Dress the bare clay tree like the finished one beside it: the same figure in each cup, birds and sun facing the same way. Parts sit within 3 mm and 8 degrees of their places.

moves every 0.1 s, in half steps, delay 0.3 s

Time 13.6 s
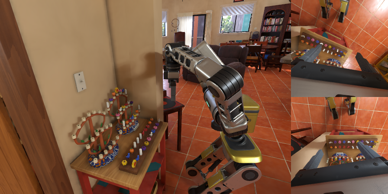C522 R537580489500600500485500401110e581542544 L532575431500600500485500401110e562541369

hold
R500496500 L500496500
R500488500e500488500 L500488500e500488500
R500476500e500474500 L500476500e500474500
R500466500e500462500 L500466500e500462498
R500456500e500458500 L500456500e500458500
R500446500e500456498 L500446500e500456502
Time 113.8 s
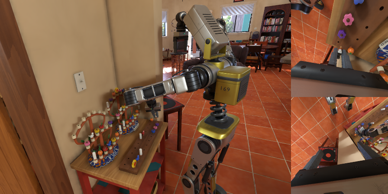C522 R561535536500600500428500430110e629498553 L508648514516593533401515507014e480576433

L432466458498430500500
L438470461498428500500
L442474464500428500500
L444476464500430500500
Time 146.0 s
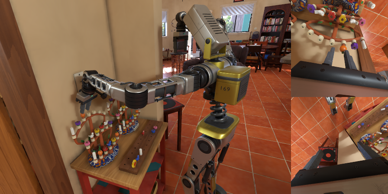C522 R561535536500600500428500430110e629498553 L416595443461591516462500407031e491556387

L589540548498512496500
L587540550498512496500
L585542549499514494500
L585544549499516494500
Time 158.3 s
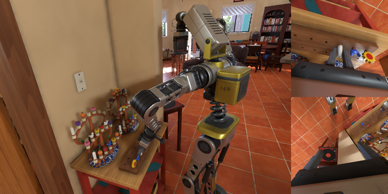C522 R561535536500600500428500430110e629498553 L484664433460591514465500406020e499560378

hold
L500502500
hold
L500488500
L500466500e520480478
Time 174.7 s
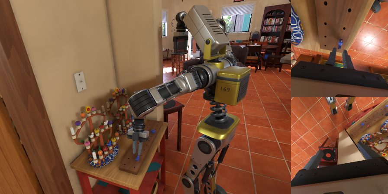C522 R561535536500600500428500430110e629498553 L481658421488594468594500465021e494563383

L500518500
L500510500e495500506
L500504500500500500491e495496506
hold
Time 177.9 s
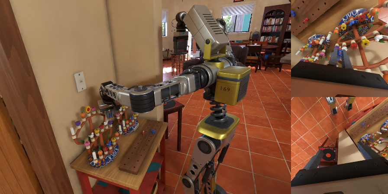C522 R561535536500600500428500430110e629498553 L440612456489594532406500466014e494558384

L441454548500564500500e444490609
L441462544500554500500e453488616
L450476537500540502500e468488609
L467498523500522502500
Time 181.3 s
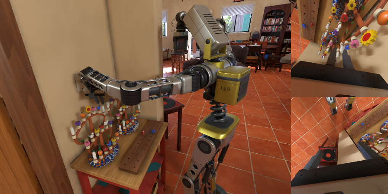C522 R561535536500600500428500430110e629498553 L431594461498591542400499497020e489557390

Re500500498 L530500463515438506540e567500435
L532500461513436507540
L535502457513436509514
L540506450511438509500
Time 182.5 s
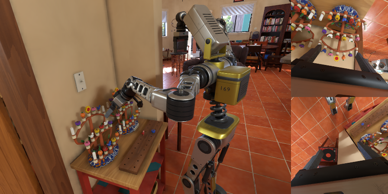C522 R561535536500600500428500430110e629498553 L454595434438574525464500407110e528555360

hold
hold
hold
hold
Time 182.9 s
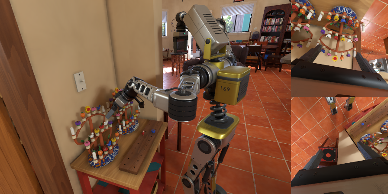C522 R561535536500600500428500430110e629498553 L454595433438574524464500407110e528554360

hold
hold
hold
hold
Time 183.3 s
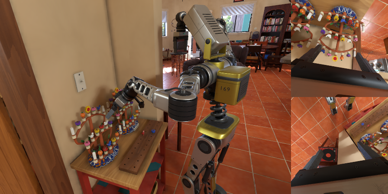C522 R561535536500600500428500430110e629498553 L454595433438574524464500407110e528554360

hold
hold
hold
hold
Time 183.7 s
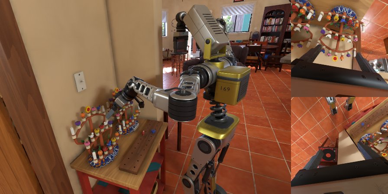C522 R561535536500600500428500430110e629498553 L454595433438574524464500407110e528554360

done
